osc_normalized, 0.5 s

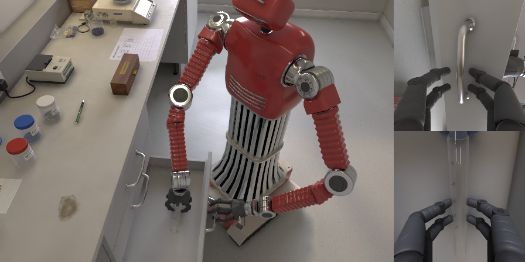R 523 43 500, 2 -11 -99, -70 70 -9, 26, tips 19 -21 146, 18 22 146, -18 21 146, -18 -21 145. L 417 164 504, 63 -68 -38, 26 -28 92, 34, tips 18 25 147, 18 -25 146, -18 -25 147, -18 25 147. Camera 927 678 1788, -43 -53 -73, -78 63 0

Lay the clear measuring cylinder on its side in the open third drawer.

[0.000, 0.000, 0.000, 0.000, 0.000, 0.000, 0.38, 0.000, -0.050, 0.001, 0.000, 0.053, 0.002, 0.000, 0.051, 0.002, 0.000, -0.057, 0.001, 0.000, 0.000, 0.000, 0.000, 0.000, 0.000, 0.47, 0.000, 0.000, 0.000, 0.000, 0.000, 0.000, 0.000, 0.000, 0.000, 0.000, 0.000, 0.000]
